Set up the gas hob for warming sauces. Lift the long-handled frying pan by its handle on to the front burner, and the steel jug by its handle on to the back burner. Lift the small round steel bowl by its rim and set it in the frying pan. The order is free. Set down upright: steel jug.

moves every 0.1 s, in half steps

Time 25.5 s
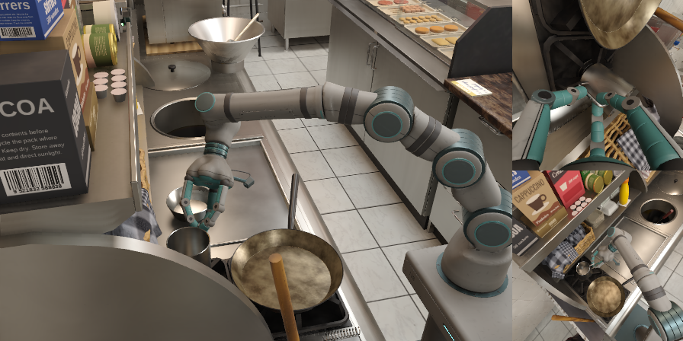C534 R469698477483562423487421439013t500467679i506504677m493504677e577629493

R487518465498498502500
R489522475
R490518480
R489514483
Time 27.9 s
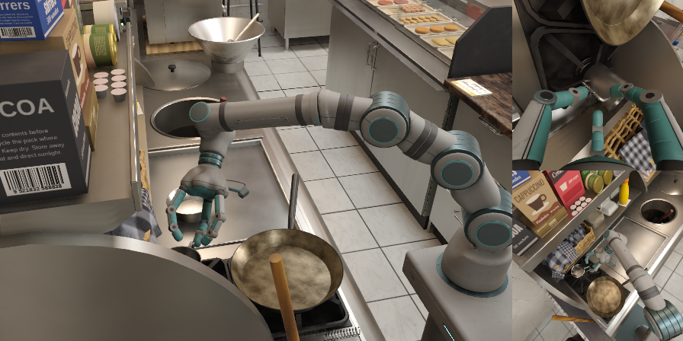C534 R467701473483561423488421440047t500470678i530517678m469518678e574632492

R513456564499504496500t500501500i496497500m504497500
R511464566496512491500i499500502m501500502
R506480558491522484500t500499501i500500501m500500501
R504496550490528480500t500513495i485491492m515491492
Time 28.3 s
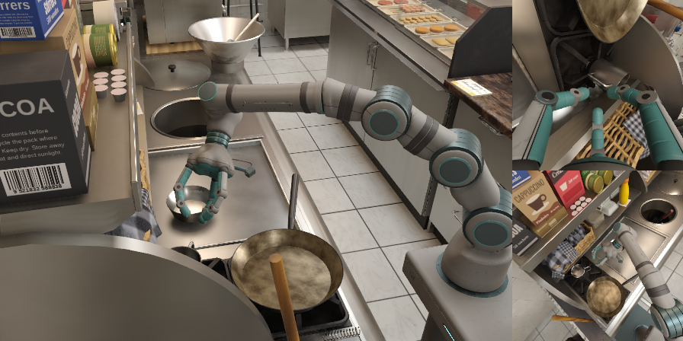C534 R468694485480560422477420444039t500472678i526515678m474515678e577630497

R503504544488528479500t500498501i500500501m500500501
R502504539488528479500
R502506539488528479500
R502504537490528480500m497502501
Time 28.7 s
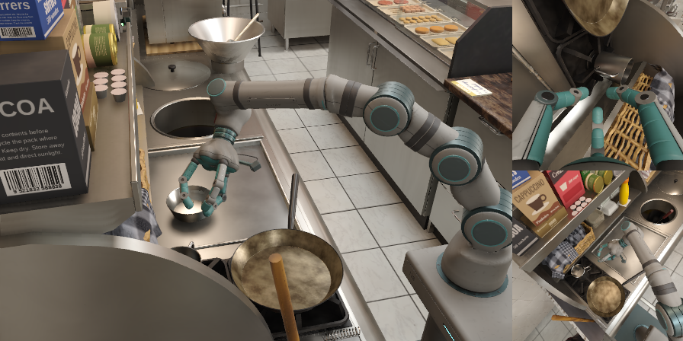C534 R469695495472556422451422461039t500470679i525514679m475514679e579630501

R502506539490530480500
R500504539490530480500
R502506539488528479500
R502504537488528479500
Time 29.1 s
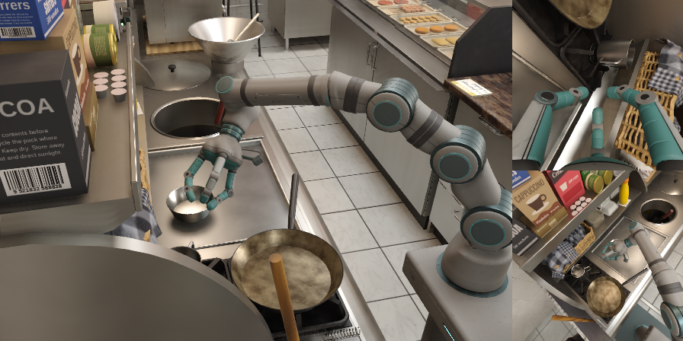C534 R469696503465555424434428478040t500470679i525515679m474515679e581629504

R502506539490528480500
R500504539490528481500
R500504537490530480500
R502504539490530480500
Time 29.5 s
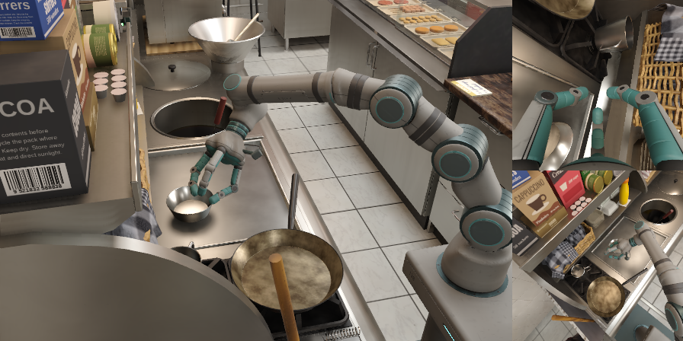C534 R469698512456555429420440502040t500470679i525515679m474515679e583628506

R502504539488528479500
R502506537488528479500
R502504537490530480500
R500504539490530480500
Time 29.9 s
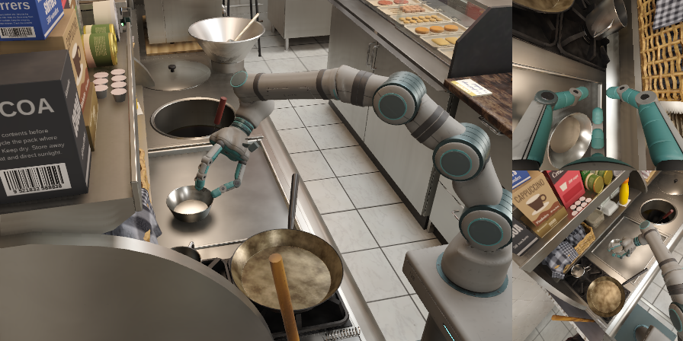C534 R469699521450557434415454526040t500470679i525515679m474515679e586627508

R500504537490528480500
R500506537490528480500
R502504539490528480500
R502506539488530479500
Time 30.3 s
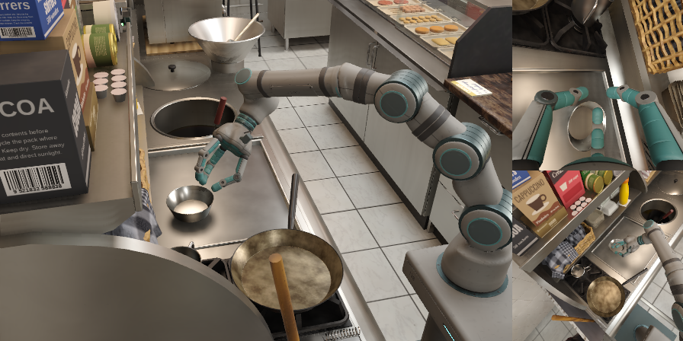C534 R469700529446559440416468544040t500470679i525515679m474515679e587626509

R500504537488530479500
R500504537490528480500
R500504539490528480500
R500504539490530480500
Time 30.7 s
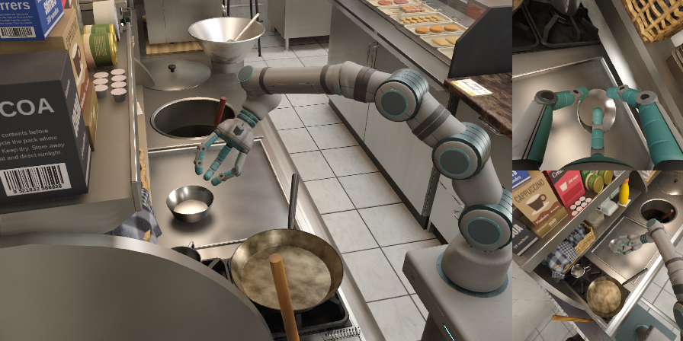C534 R469701538443563448426488566040t500470679i525515679m474515679e587626511

R500504537490530480500
R500504537490528480500
R500504539490528480500
R500504539490530480500
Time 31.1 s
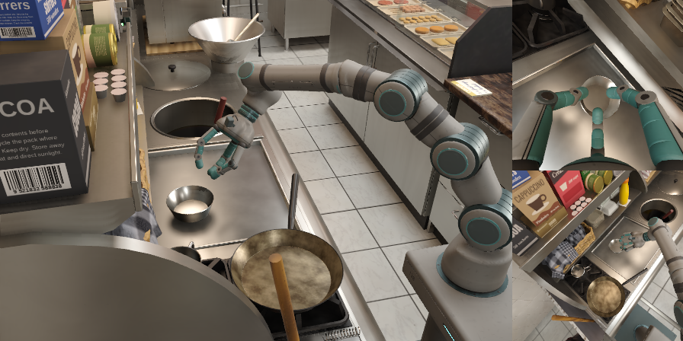C534 R469702547443568455442505581040t500470679i525515679m474515679e587627512

R500504537490530480500
R500504537490528480500
R500504539488528479500
R500506539488530479500
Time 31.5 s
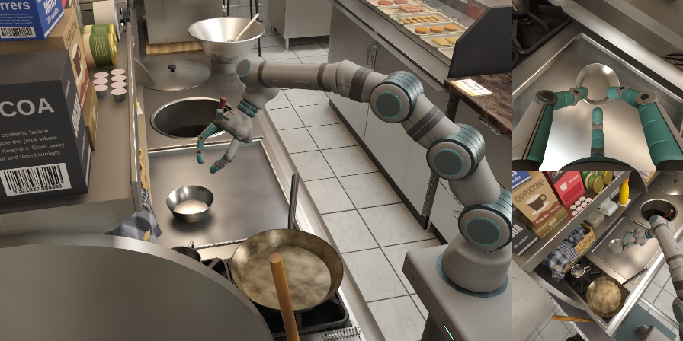C534 R469704555445574461463521590040t500470679i525515679m474515679e586629514

R500502539490530480500
R500504537490528480500
R499504536490528480500
R498504538490530480500
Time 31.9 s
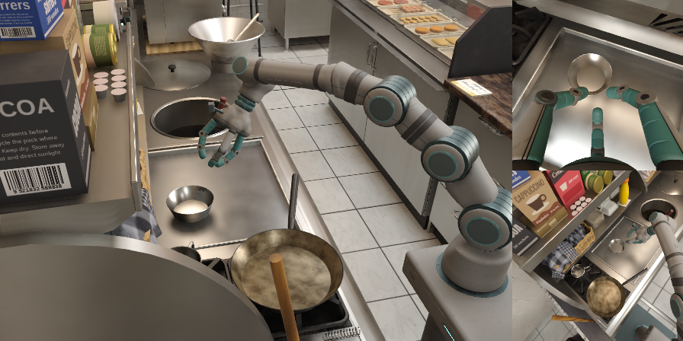C534 R469705564449579466487532594040t500470679i525515679m474515679e583633516

R497508536490528480500
R489524524491524484500
R480540510493520486500
R476544499
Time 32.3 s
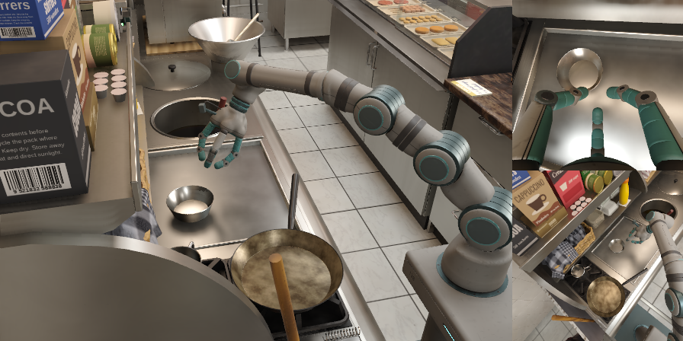C534 R467710568453583469506538592040t500470679i525515679m474515679e578640519

R479538494498504498500
R487522493500502500500
hold
hold
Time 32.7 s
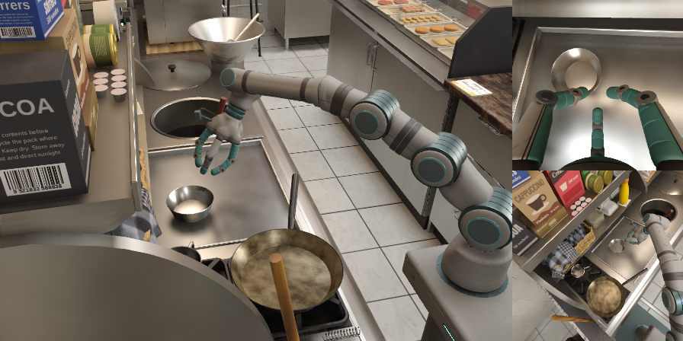C534 R464715567453583469508539592040t500470679i525515679m474515679e576643519

hold
R491516494
R480532488
R475546484
